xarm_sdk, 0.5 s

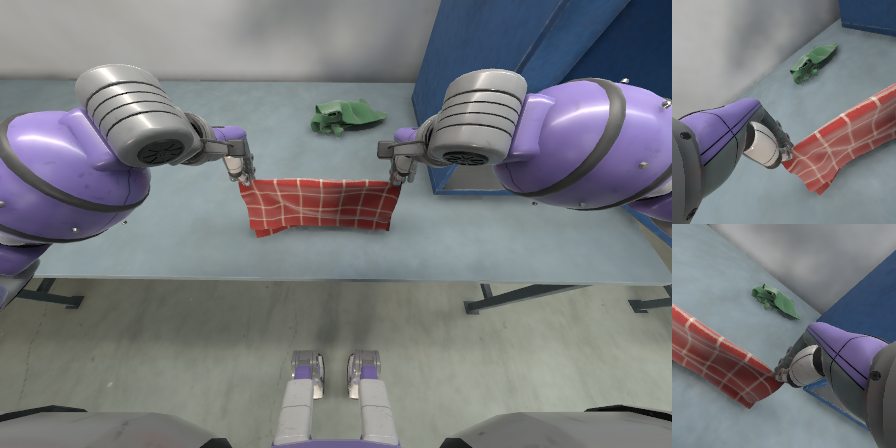R 426 -121 973, -5 1 -100, 100 0 -5, 0, tips 15 43 124, 21 52 126, 3 48 126, -12 47 121. L 428 175 975, -5 0 -100, -100 0 5, 0, tips 15 -39 124, 22 -51 125, 8 -51 125, -13 -47 122. Base. Head 0 62. Camera 140 0 1321, 47 0 -88, 0 -100 0
right.set_servo_cartesian([426.4, -120.7, 973.1, -177.3, -0.3, 90.0])
right.set_gripper_position(0)
right.move_thumb(15.2, 43.0, 124.3)
right.move_index(21.4, 51.5, 126.0)
right.move_middle(3.4, 48.1, 126.2)
right.move_ring(-12.4, 46.7, 121.4)
left.set_servo_cartesian([427.6, 174.5, 975.2, 177.4, -0.1, -90.1])
left.set_gripper_position(0)
left.move_thumb(14.7, -39.0, 123.8)
left.move_index(21.6, -51.2, 125.4)
left.move_middle(8.3, -50.6, 125.0)
left.move_ring(-12.7, -47.0, 121.8)
base.move(0.0, 0.0, 0.0)
head.move(0.0, 62.1)

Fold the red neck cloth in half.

right.set_servo_cartesian([441.4, -72.8, 1011.4, -175.1, 0.1, 89.8])
right.move_thumb(21.2, 85.3, 98.1)
right.move_index(18.2, 23.2, 110.9)
right.move_middle(5.5, 33.6, 117.6)
right.move_ring(-12.4, 46.9, 121.1)
left.set_servo_cartesian([442.6, 222.7, 1012.5, 174.9, -0.1, -90.1])
left.move_thumb(21.6, -79.9, 99.3)
left.move_index(18.5, -26.6, 112.0)
left.move_middle(4.8, -38.0, 117.6)
base.move(0.0, 0.2, 0.0)
head.move(0.0, 62.0)
